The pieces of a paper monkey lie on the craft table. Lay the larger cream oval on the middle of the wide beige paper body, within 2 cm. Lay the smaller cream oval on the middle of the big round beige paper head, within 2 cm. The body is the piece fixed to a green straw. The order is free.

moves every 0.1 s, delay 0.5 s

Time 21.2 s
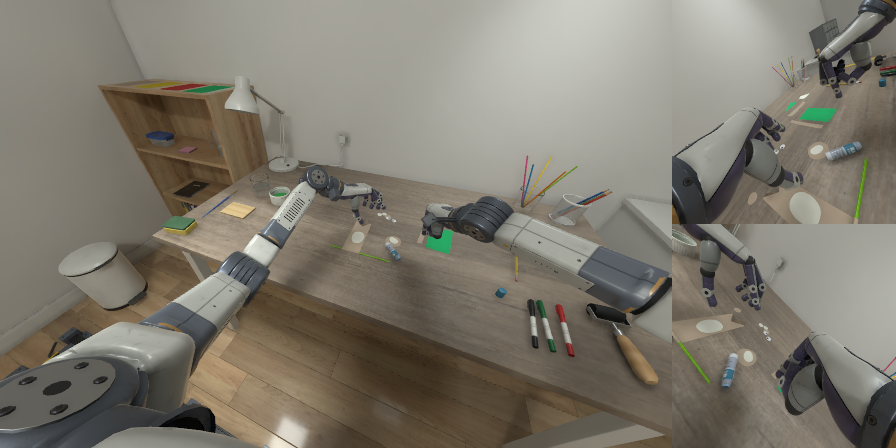C539 R564609381493597524497475597000t521544580i517547624m506544574r490540566l478539560e613565275 L527610405546589495417541461080t516501625i519403627m504410625r488423622l474436608e446601334

Rt498492529i499528505m499503520r500498513l501498505
Rt496468542i500542503m498525542r499507537l500501527
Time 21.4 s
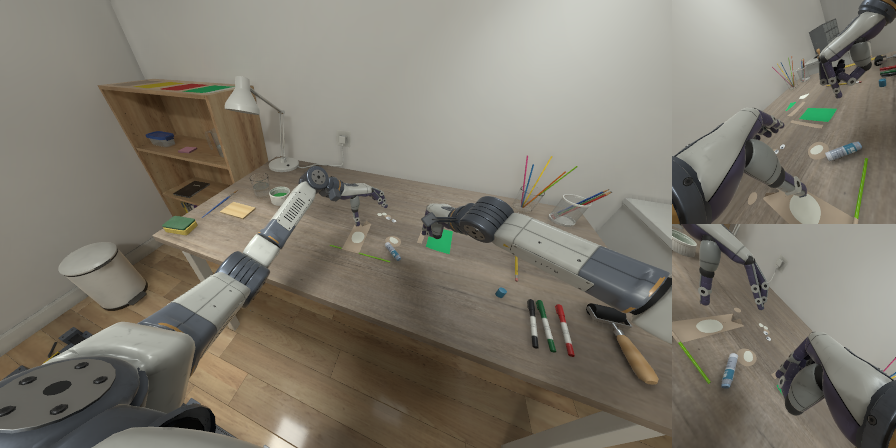C539 R564609381493597524497475597000t521544580i517547624m506544574r490540566l478539560e613565275 L527610405546589495417541461096t515510624i520399626m504399626r488400623l472402606e446601334

Rt495449533i503546497m498548543r497544553l497526546
Rt497455514i504529496m499556527r498561540l493556539
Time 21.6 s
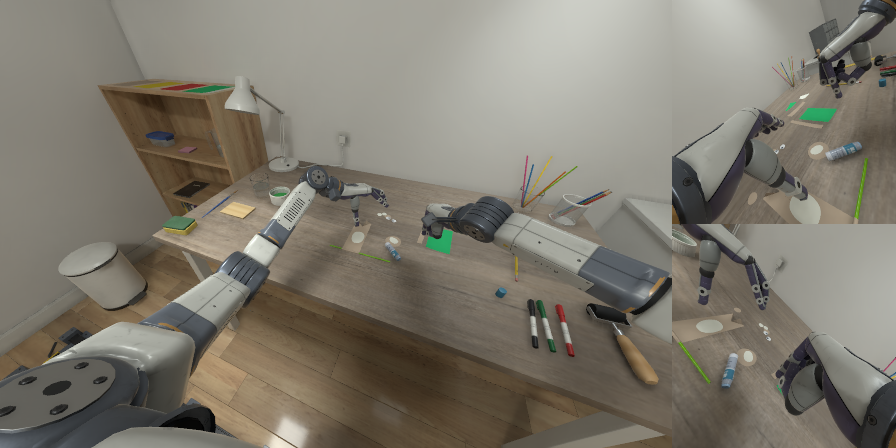C539 R564609381493597524497475597000t521544580i517547624m506544574r490540566l478539560e613565275 L527610405546589495417541461096t515512623i521397625m504394626r488394622l472398603e446601334

Rt498473499i504516496m500538508r499551516l494562513
Rt499489497m500519500r500524500l498536497
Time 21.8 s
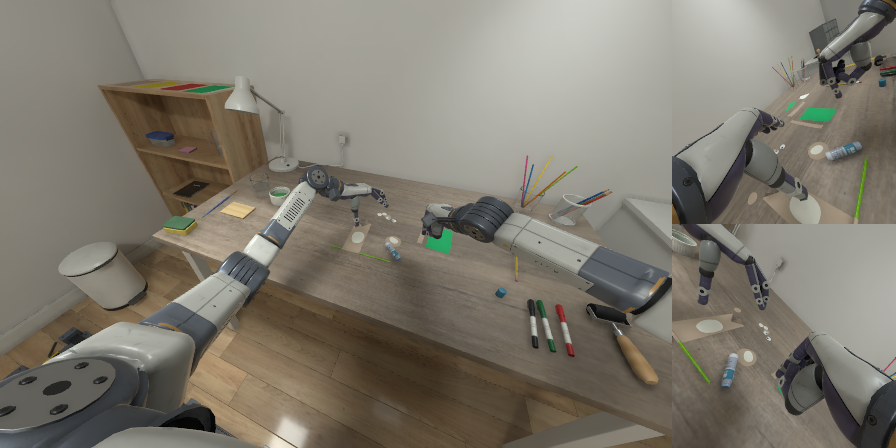C539 R564609381493597524497475597000t521544582i517550625m506544575r490540566l478539560e613565275 L527610405546589495417541461096t515512623i521397625m504394626r488393622l472396602e446601334

Rr500513498l500515494
Rl500507497
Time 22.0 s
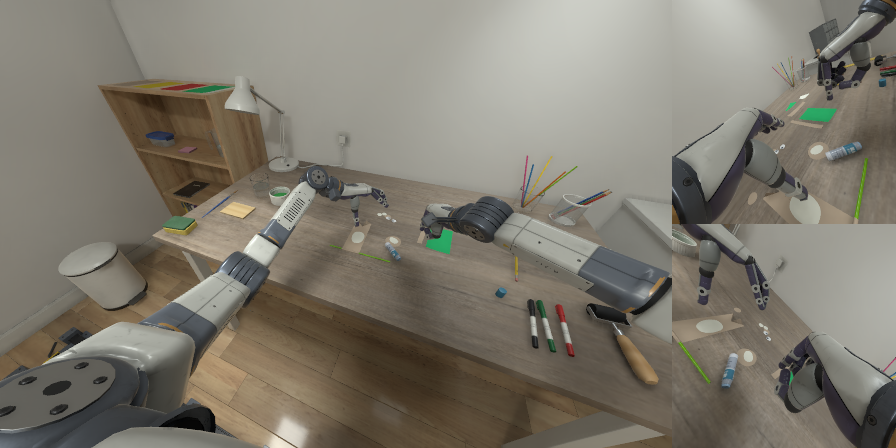C539 R564609381493597524497475597011t519535610i516575629m505548598r490538583l479536569e613565275 L527610405546589495417541461096t516512623i521397625m504394625r488393622l472396602e446601334

Rt500499500
Rl500502499
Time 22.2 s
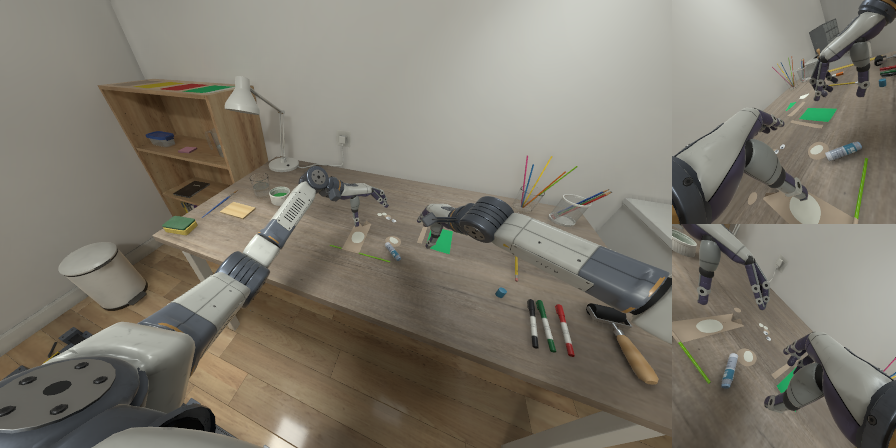C539 R564609381493597524497475597080t516498626i519600626m504588625r488577622l474563608e613565275 L527610405546589495417541461096t516512623i521397625m504394625r488393622l472396602e446601334

hold
hold
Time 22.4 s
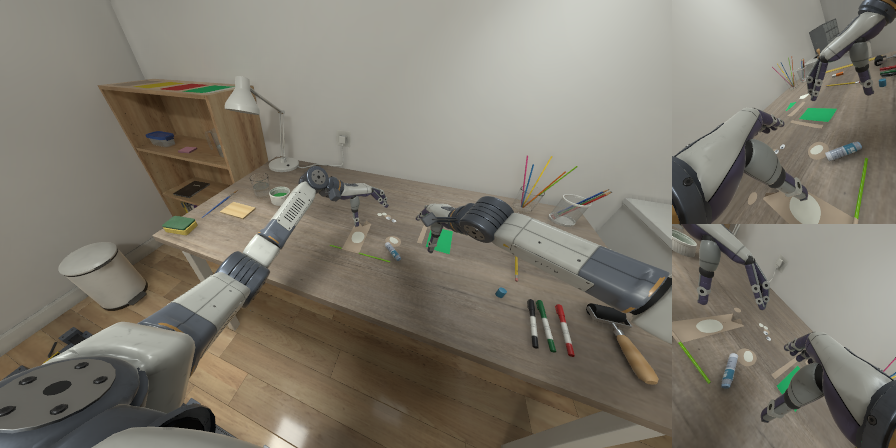C539 R564609381493597524497475597096t515489623i521604625m504604625r488599623l472598605e613565275 L527610405546589495417541461096t516512623i521397625m504394625r488393622l472396602e446601334

hold
hold
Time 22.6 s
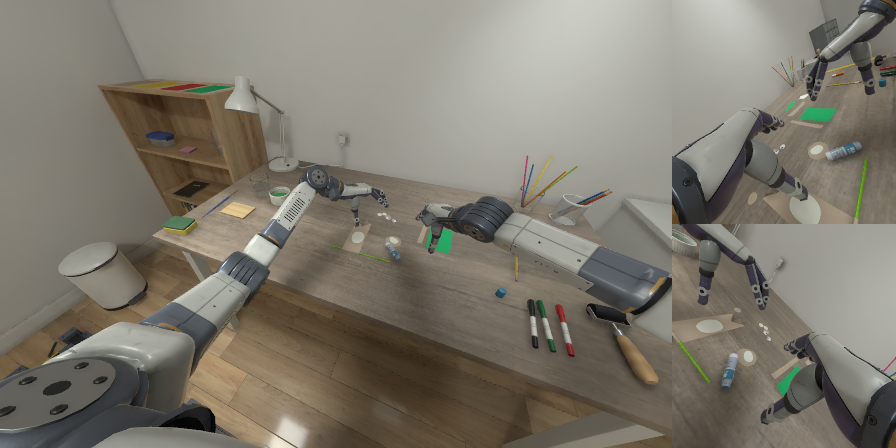C539 R564609381493597524497475597096t515488623i521604625m504606625r488606622l472603603e613565275 L527610405546589495417541461096t516512623i521397625m504394625r488393622l472396602e446601334

hold
hold
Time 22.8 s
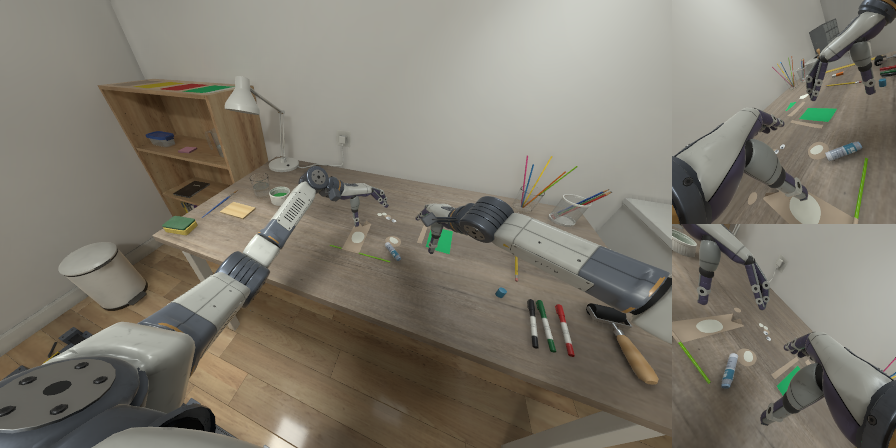C539 R564609381493597524497475597096t515487623i521604625m504606625r488607622l472603603e613565275 L527610405546589495417541461096t516512623i521397625m504394625r488393622l472396602e446601334

hold
hold
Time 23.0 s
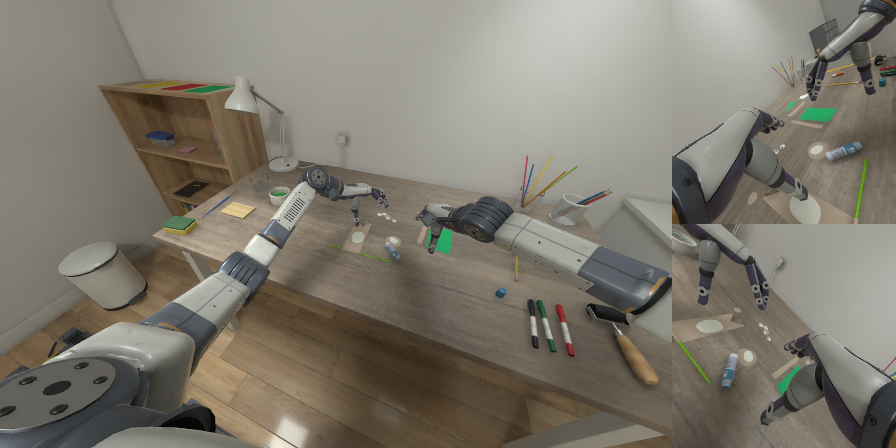C539 R564609381493597524497475597096t515487623i521604625m504606625r488607622l472604602e613565275 L527610405546589495417541461096t516512623i521397625m504394625r488393622l472396602e446601334

hold
hold
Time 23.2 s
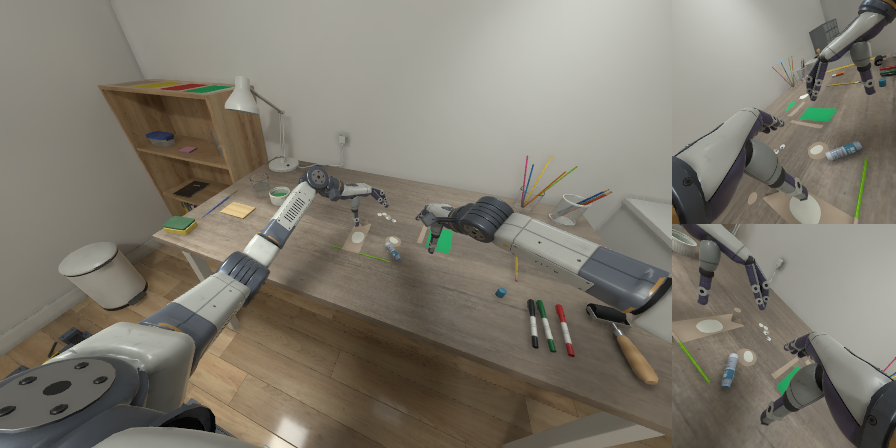C539 R564609381493597524497475597096t515488623i521604625m504606625r488607622l472604602e613565275 L527610405546589495417541461096t516512623i521397625m504394625r488393622l472396602e446601334

hold
hold
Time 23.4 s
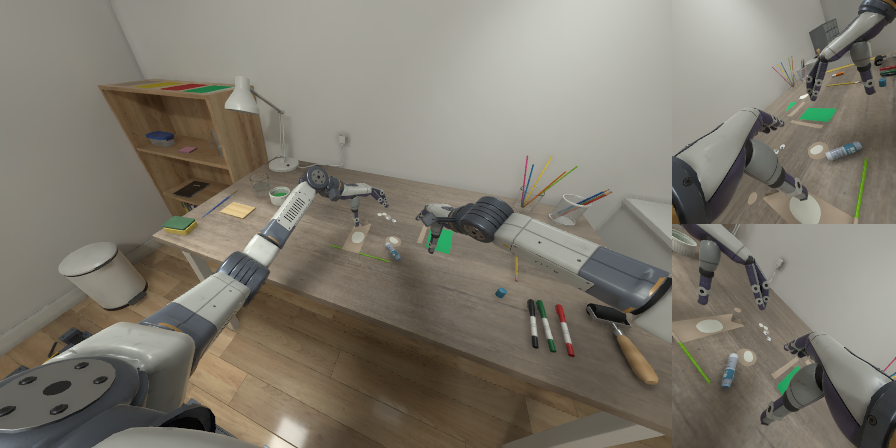C539 R564609381493597524497475597096t515488623i521604625m504606625r488607622l472604602e613565275 L527610405546589495417541461096t516512623i521397625m504394625r488393622l472396602e446601334

hold
hold
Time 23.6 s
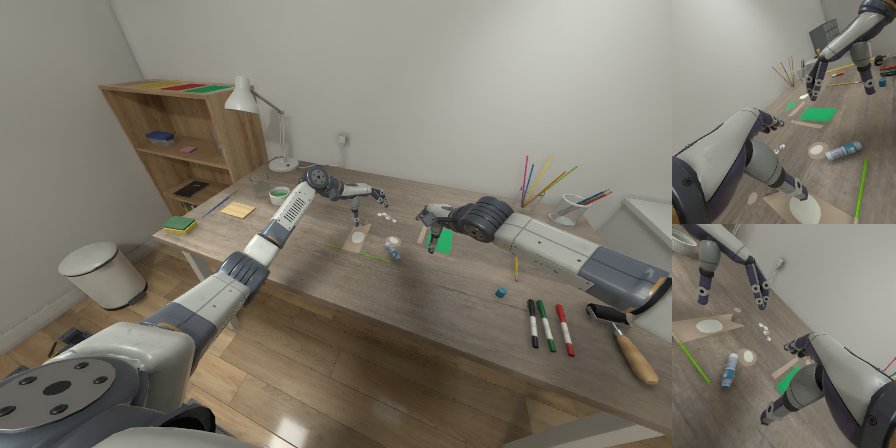C539 R564609381493597524497475597096t515488623i521604625m504606625r488607622l472604602e613565275 L527610405546589495417541461096t516512623i521397625m504394625r488393622l472396602e446601334

done
